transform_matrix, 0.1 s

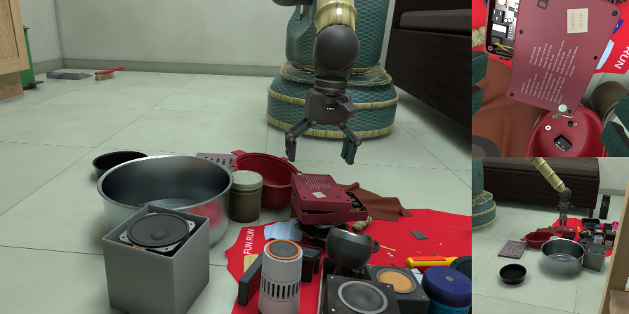R 933 -147 166, 0 -4 -100, 15 -99 4, 112. Camera 1698 -249 449, -93 -9 -35, -11 99 2
matrix: 0.989 0.150 0.004 0.933 0.150 -0.988 -0.044 -0.147 -0.003 0.044 -0.999 0.166; gripper: 0.112

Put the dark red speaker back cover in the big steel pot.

matrix: 0.987 0.158 0.015 0.947 0.158 -0.987 -0.037 -0.145 0.009 0.039 -0.999 0.136
